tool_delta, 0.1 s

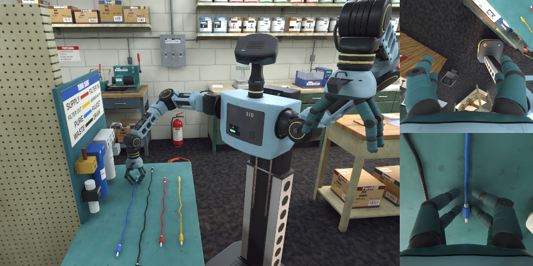R -337 708 1152, 0 100 -4, -100 0 -10, 20, tips 19 -18 131, 19 18 131, -19 18 131, -19 -17 131. L 294 195 497, 0 100 0, -65 0 76, 112, tips 19 66 131, 19 -66 131, -19 -66 131, -19 66 131. Base. Camera 724, 0 36 93, 100 0 0

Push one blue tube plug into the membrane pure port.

R500500501500500500499t500503500i500499500m500499500r500501500 L499500500
